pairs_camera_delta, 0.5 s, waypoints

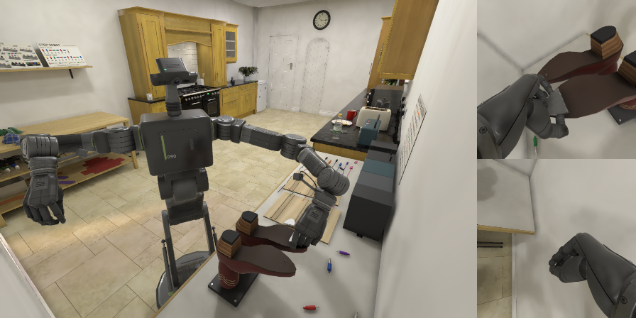R -540 181 664, 1 90 44, 36 40 -84, 0, tips 15 41 124, 21 51 126, 4 50 125, -12 51 122, -27 53 110. L 188 264 703, -15 84 53, 57 -36 74, 26, tips 18 -20 106, 16 -77 108, 6 -45 63, -10 -43 56, -22 -41 51. Base. Camera 778, 0 -90 -44

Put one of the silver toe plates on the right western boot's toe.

R: position x=+0 y=+0 z=+0 grip=+1 thumb thumb_x=+1 thumb_y=+3 thumb_z=-1 index index_x=-1 index_y=-4 index_z=-2 middle middle_x=+0 middle_y=-1 middle_z=+0 ring ring_x=+0 ring_y=+0 ring_z=+0 little little_x=+0 little_y=+0 little_z=+0 | L: position x=-2 y=+2 z=+1 rotation rx=+0.2 ry=+0.1 rz=-0.1 grip=-15 thumb thumb_x=+1 thumb_y=-14 thumb_z=-4 index index_x=+2 index_y=+14 index_z=-4 middle middle_x=+0 middle_y=+1 middle_z=+1 ring ring_x=+0 ring_y=+0 ring_z=+0 little little_x=+0 little_y=+0 little_z=+0 | base forward=+0 left=+0 turn_left=+0.0
